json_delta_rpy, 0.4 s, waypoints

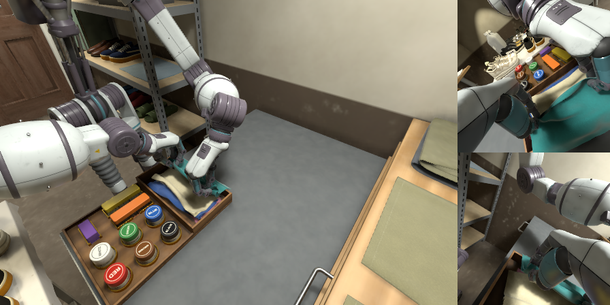R 331 -14 79, 0 14 -99, 21 97 14, 0, tips 22 50 152, 31 67 154, 7 65 154. L 502 -47 78, 7 7 -99, 20 98 9, 0, tips 22 -49 151, 31 -67 154, 6 -65 153. Base. Camera 804 -412 606, -39 66 -64, 87 50 -2

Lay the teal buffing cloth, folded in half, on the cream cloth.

{"right": {"position": {"x": -2.7, "y": -10.9, "z": -4.7}, "rotation": {"roll": 1.5, "pitch": -1.0, "yaw": 0.0}, "thumb": {"thumb_x": 2.2, "thumb_y": 16.7, "thumb_z": -6.4}, "index": {"index_x": -1.7, "index_y": -13.6, "index_z": -5.8}, "middle": {"middle_x": -0.3, "middle_y": -5.3, "middle_z": -2.6}}, "left": {"position": {"x": -3.7, "y": -15.7, "z": -4.7}, "rotation": {"roll": 0.9, "pitch": 1.1, "yaw": 0.0}, "thumb": {"thumb_x": 1.9, "thumb_y": -15.4, "thumb_z": -6.3}, "index": {"index_x": -1.1, "index_y": 12.6, "index_z": -5.2}, "middle": {"middle_x": 0.3, "middle_y": 3.7, "middle_z": -1.8}}, "base": {"forward": 0.0, "left": 0.1, "turn_left": 0.0}}
